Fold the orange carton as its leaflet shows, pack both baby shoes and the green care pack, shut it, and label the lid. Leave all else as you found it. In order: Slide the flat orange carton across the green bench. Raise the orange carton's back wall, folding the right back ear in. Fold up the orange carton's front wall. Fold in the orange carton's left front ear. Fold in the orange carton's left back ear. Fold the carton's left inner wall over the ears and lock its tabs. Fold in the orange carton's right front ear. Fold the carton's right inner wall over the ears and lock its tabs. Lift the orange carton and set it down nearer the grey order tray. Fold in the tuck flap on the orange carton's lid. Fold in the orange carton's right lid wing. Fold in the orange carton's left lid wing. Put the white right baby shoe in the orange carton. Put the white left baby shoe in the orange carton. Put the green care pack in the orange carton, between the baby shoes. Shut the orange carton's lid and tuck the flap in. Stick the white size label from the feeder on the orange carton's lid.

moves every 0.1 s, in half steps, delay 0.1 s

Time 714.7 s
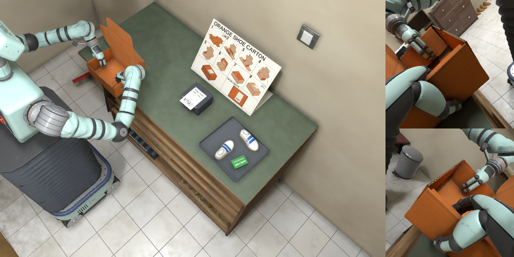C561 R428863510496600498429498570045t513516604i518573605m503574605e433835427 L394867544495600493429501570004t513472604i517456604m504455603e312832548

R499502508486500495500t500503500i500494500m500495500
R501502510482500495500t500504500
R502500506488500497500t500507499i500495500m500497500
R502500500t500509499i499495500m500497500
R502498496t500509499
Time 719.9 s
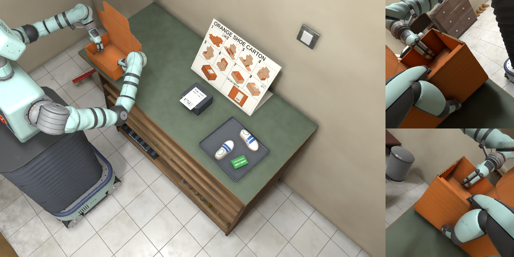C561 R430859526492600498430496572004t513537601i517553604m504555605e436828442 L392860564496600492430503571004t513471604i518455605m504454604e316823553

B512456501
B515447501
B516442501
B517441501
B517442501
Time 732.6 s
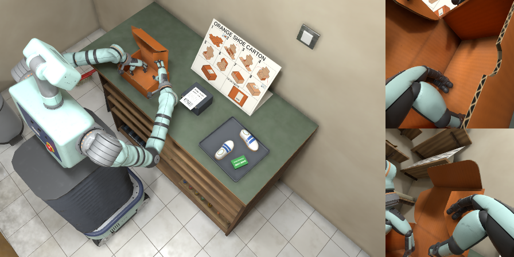C561 R470840521456552573521426564061t513502605i519576605m503575605e468845405 L446868534501600500407501464053t512495604i517428605m504431605e351833520

R509514537504508500500e496490530
R507506517m500502500
R499494482496496500500
R488478435490490497500
R499480400488486497500
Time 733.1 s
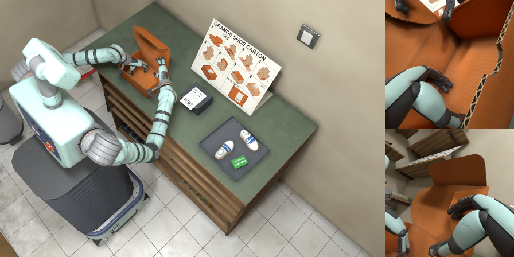C561 R471840519456553573520427565062t513502605i518576605m504576605e473844402 L446868534501600500407501464053t512495604i518428605m504431605e351833520

R522500385486482499500
R528508412488484499500
R515504459m500499500
R503502492498496500500
R500498502
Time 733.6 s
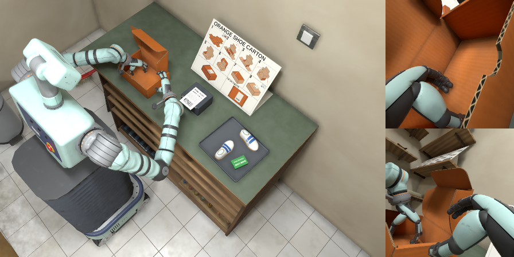C561 R474840501451558564513432572062t513502605i518576605m504577605e480842387 L446868534501600500407501464053t512495604i517428605m504431605e351833520

hold
hold
R479498486494502498500i500499500m500499500 L494474496
R458498477486506493500 L490426493
R451492489473510486500t500507500i500495500m500497500e517486491 L492390493500500500500i500499500m500499500
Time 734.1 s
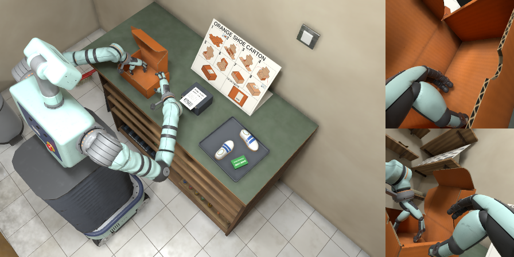C561 R470841499453563562513435575061t513502605i518576605m504576605e482841383 L445861534500600500407500464052t513493604i518429605m504429605e351831522

R451488509461514481500t500501500i500498500e497500536 L491386491i500499500
R460486525456520477500t500503500i500497500e487504573 L486406497496498496500
R466488534452522477500t501513500i500491500m500494500 L481434509493498491500
R465490536452524477500t500501500i500499500m500499500 L470462524485498483500
R465490536452524475500t500508500i500495500m500496500 L457482539478496472500
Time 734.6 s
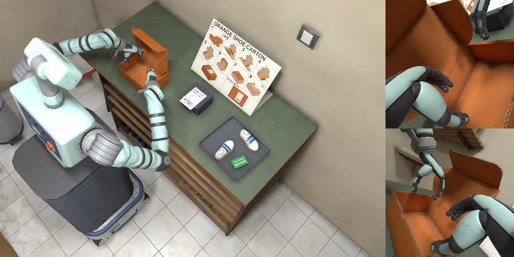C561 R460839504477590536518468593045t513512605i518568605m504571605e480839402 L441840535507600494408505462053t513493604i518428605m504428605e347824528

R465492538450522474500t499495500i500504500m500501500 L444494550471494462500
R469494538452520475500m500501500 L438500556469494456500e419534456
R487498539463516479500e491436596 L436502560467494454500e433538449
R509508543475512486500e512432565 L436504560467492454500e451534450
R525520538486506493500e517448537 L438506558467492454500e469534454
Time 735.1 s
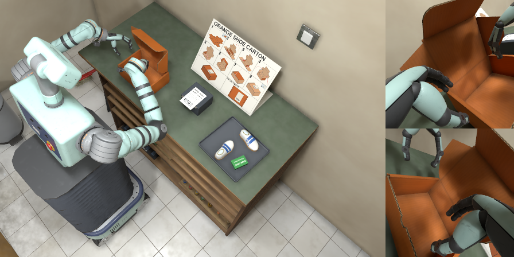C561 R456840515499600502531499595052t512507605i518572605m504572605e478824429 L426839550546583468417528452053t513493604i518428605m504428605e327831517

R530532528e511476513 L440506558467492456500e489534459
R523558516e500506496 L450504553471492460500
R510582505 L467504546476494466500
R502594498 L499504546485496479500
R500596498 L531500550493498489500
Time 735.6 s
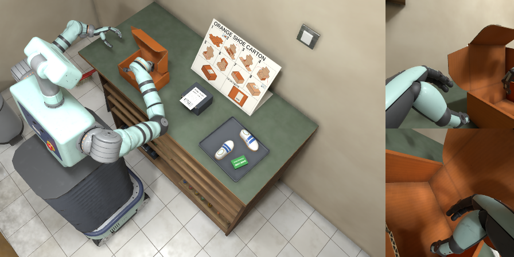C561 R461858520501600499532500595052t512507605i518572605m504572605e478825428 L417840565571554455431540440053t513493604i518428605m504428605e330837512

R502576496 L558498558
R502550496 L576498563
R500526496 L555496542
L521496514
Rt501501500i500501500
